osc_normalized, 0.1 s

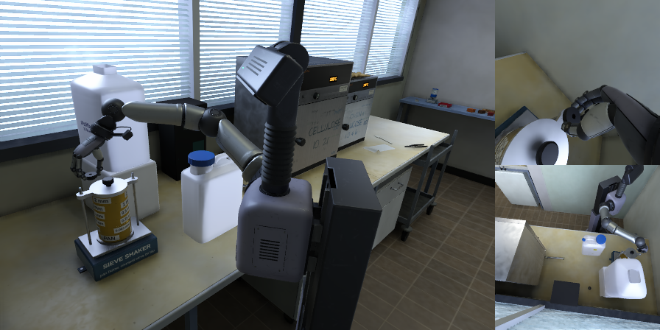R 599 -125 337, 0 0 -100, 60 80 0, 27, tips 13 19 104, 18 58 105, 3 59 106, -11 53 102. Base. Camera 23 622 769, 13 -90 -41, -98 -17 5

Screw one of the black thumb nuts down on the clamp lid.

[0.042, 0.013, -0.016, -0.002, 0.003, 0.058, 0.70, 0.001, -0.007, 0.006, 0.000, 0.000, 0.000, 0.000, 0.000, 0.000, 0.000, 0.000, 0.000, 0.000, 0.000, 0.000]
